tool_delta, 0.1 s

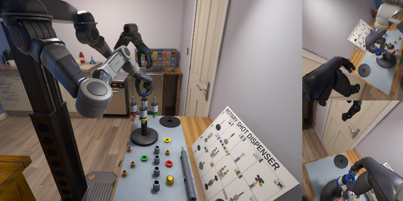R -38 302 757, 0 100 0, 90 0 44, 25, tips 15 25 124, 24 64 126, 6 65 125, -10 43 56, -22 41 51. L -41 192 939, 0 100 0, -80 0 59, 44, tips 15 -17 124, 24 -76 125, 6 -76 125, -10 -40 66, -22 -39 59. Base. Camera 565, 0 42 91, 100 0 0

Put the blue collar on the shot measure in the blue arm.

R500500512500500500485t502521494i498487496m500491497r500500500l500500500 L500500500t500500500i500500500m500500500r500500500l501500499 B500500500
